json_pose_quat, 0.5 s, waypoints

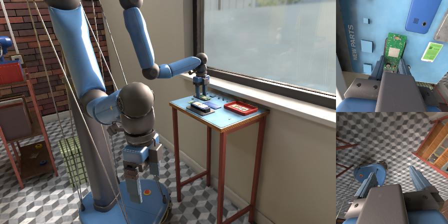R 453 -449 111, 0 0 -100, 0 -100 0, 94. L 355 487 21, 0 0 -100, -60 -80 0, 41. Base. Camera 694 -839 495, -37 84 -39, 93 38 -6
{"right": {"position": [0.453, -0.449, 0.111], "rotation": [0.000, 1.000, 0.000, 0.000], "gripper": 0.094}, "left": {"position": [0.355, 0.487, 0.021], "rotation": [0.002, -0.949, 0.314, 0.000], "gripper": 0.041}, "base": [0.000, 0.000, 0.000]}

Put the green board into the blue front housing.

{"right": {"position": [0.453, -0.450, 0.111], "rotation": [0.002, 1.000, 0.000, 0.000]}, "left": {"position": [0.356, 0.472, 0.061], "rotation": [0.002, -0.951, 0.309, 0.000], "gripper": 0.036}}
